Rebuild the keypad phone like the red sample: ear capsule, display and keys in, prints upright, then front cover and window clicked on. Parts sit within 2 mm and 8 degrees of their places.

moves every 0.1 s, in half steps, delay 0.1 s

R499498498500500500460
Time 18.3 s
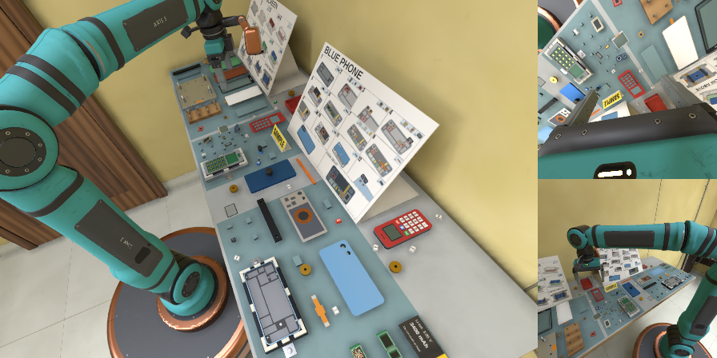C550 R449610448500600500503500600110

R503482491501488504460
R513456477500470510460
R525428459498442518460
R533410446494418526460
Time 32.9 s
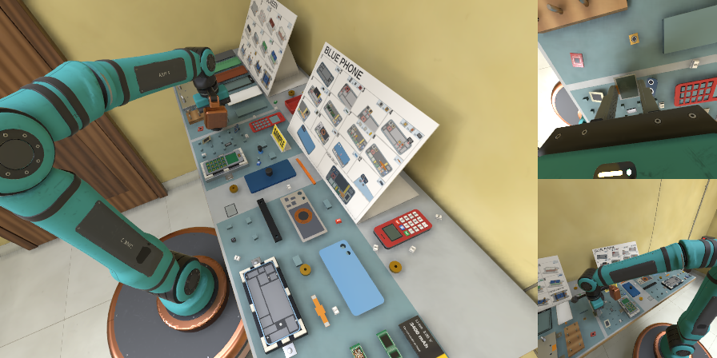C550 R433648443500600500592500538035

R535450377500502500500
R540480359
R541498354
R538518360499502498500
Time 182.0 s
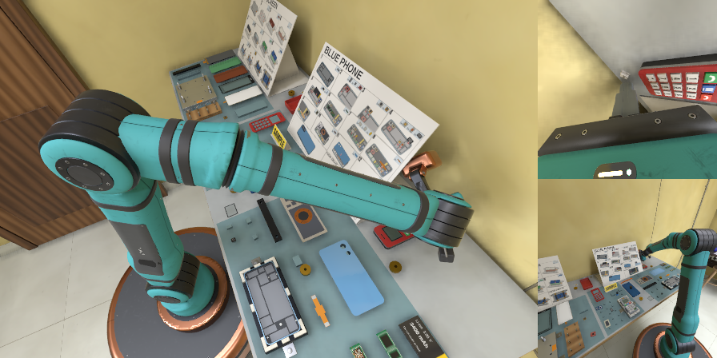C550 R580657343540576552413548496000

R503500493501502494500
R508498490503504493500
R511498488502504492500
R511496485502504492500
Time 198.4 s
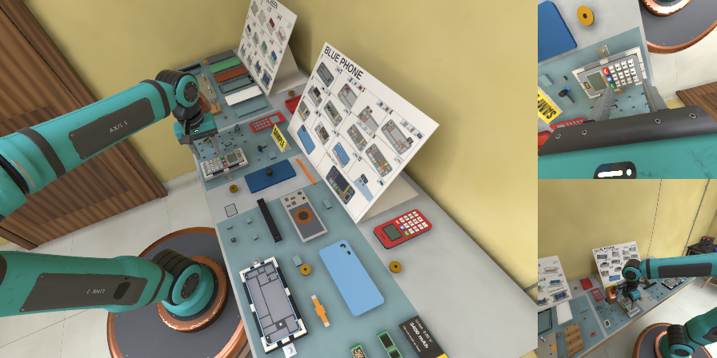C550 R431643401500600501403500477051

R591496619500602500500
R593498618500608500500
R595500614499612498500
R599500609499608498500
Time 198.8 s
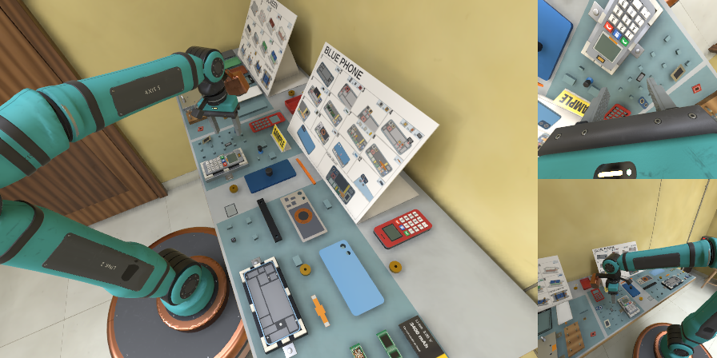C550 R447641421499600500406499535066

R603502604501604497500
R604520592502590499500
R596540577502572499500
R565558550502544499500
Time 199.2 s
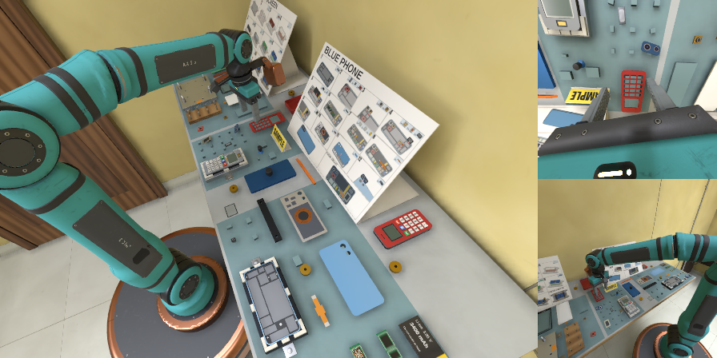C550 R464642440500600500446500584066

R534558525
R508540504501506497500
hold
hold
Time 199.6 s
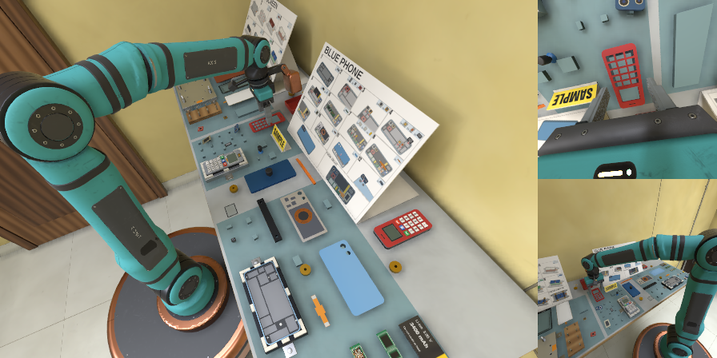C550 R473653447500600500464500593066

hold
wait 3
R499496496
hold
hold
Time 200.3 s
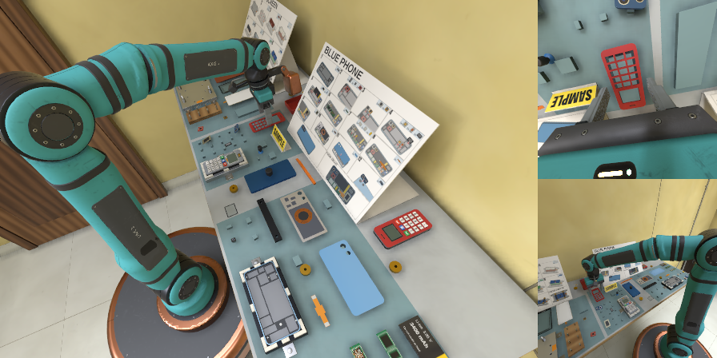C550 R473653447500600500464500593066

hold
hold
R500510500
R500522500
R500528500
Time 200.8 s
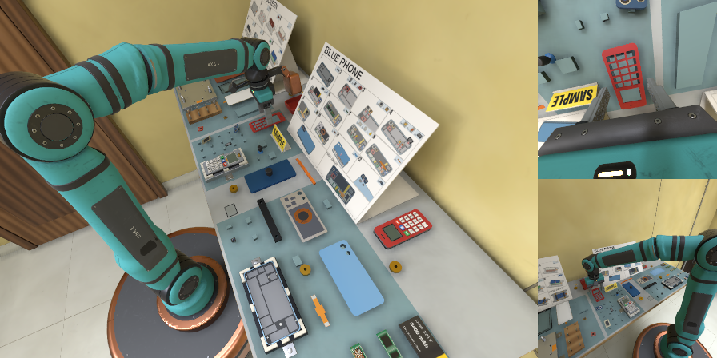C550 R474654447500600500464500593066

R499524498
R498514497
hold
R499498498
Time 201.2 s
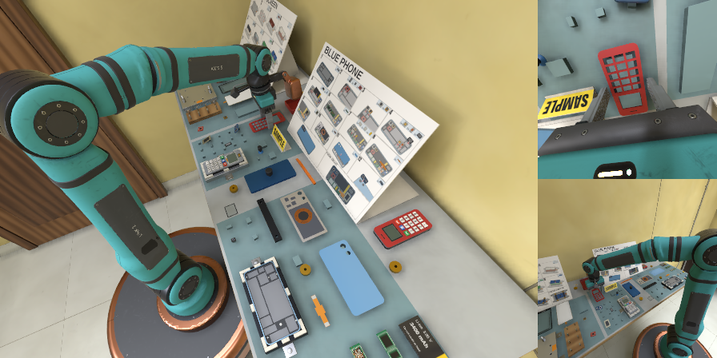C550 R474658447500600500464500593066

hold
R499496498500500500496
hold
R499498498500500500496
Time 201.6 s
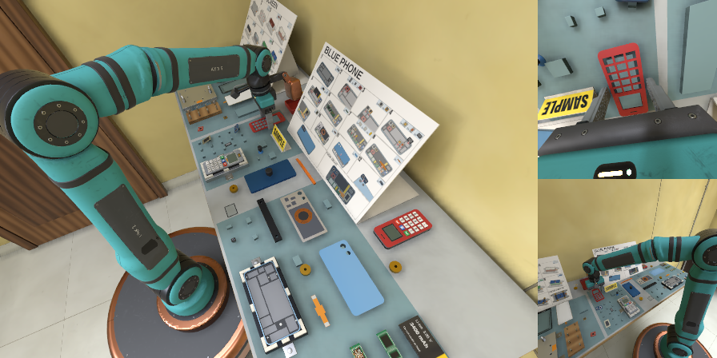C550 R474658447500600500464500593062

hold
R497498499500500500496
R497496499
hold
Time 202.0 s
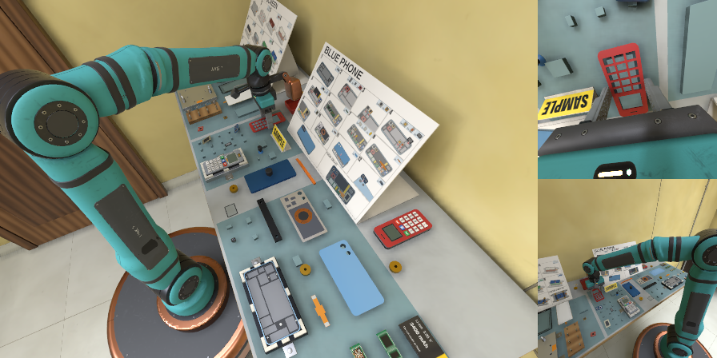C550 R474658447500600500464500593057

hold
hold
R499468498
R499434498500500500506
R495390496
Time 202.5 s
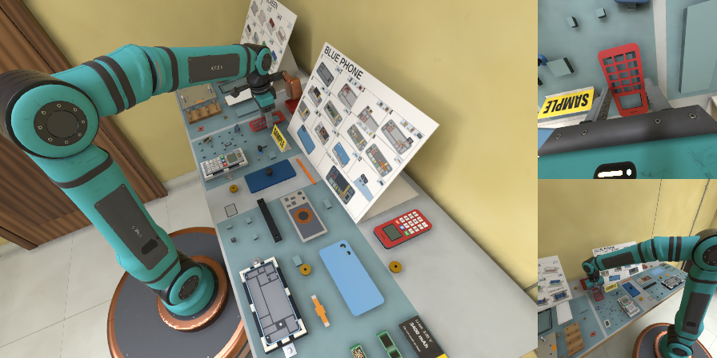C550 R474656447500600500464500593057

R484372491
R456382472
R428410448
R410450414
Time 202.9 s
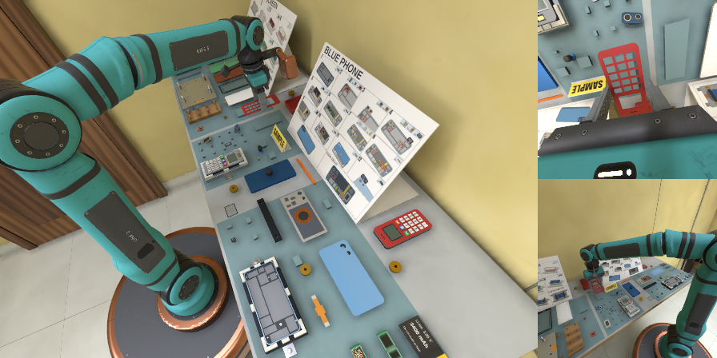C550 R470636444500600500464500593057

R407476389
R409494373
R411500367
R416510366
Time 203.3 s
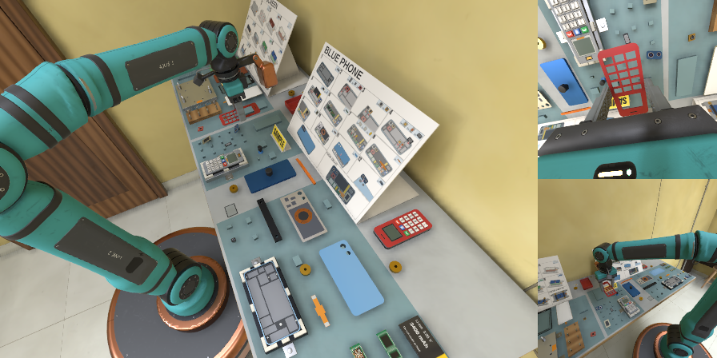C550 R454631425500600500464500593057

R421526370
R436560391
R449590418
R470598453
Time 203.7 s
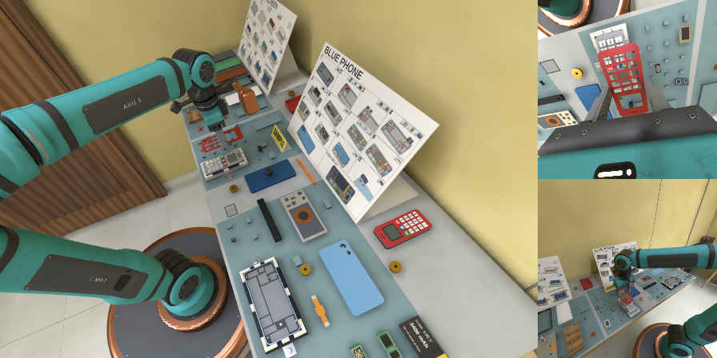C550 R441638404500600500464500593057

R484580477
R495548493
hold
hold
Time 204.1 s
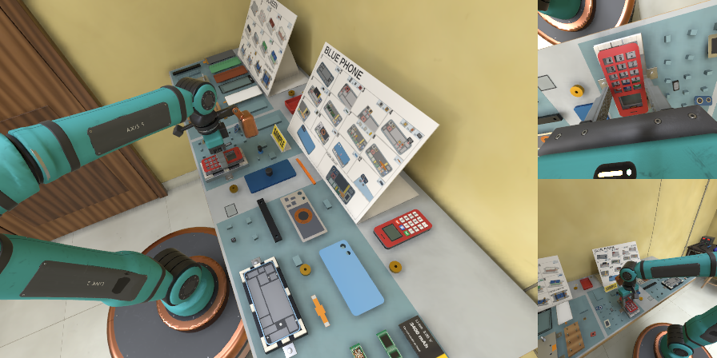C550 R439651399500600500464500593057

R497498499
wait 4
R498500501
hold
hold
